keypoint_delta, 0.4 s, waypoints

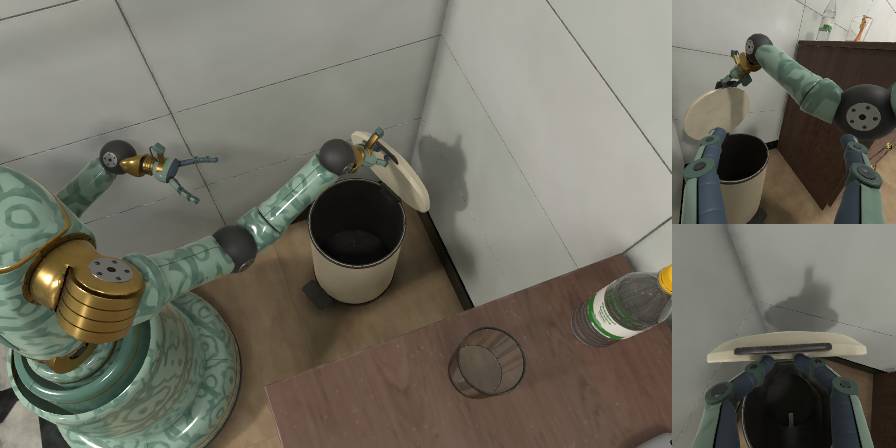R 85 945 588, 53 70 48, 67 0 -74, 14, tips 0 -13 96, 0 13 97. L -260 882 494, 97 7 -24, -23 -13 -96, 83, tips 0 50 96, 0 -49 97. Camera 1545, -1 91 41, 100 1 0

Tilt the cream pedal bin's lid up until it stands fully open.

R500499500498500503504500497i500500500 L501536501499500499499500499
